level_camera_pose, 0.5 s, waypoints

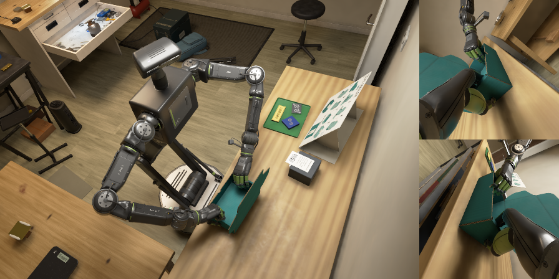R -82 1247 492, 51 84 -20, 64 -21 74, 2, tips 10 30 123, 24 46 124, 7 49 126, -10 43 55, -22 41 50. L 27 1253 678, 13 91 -39, 56 26 79, 14, tips 15 -35 122, 20 -63 124, 4 -64 124, -12 -64 121, -28 -66 110. Base. Camera 2138, -8 79 60, 99 11 0
R479812373551584480564479574002t500500500i500500500m500500500r500500500l500500500 L507813420513591461556526579014t500500500i500500500m500500500r500500500l500500500 B500500500

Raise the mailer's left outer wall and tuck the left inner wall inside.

R479815373549585481564480574000t509533485i493483490m496479486r500499501 L507813419513591460556527579000t506468486i500516495m500513496r500504499l501505499
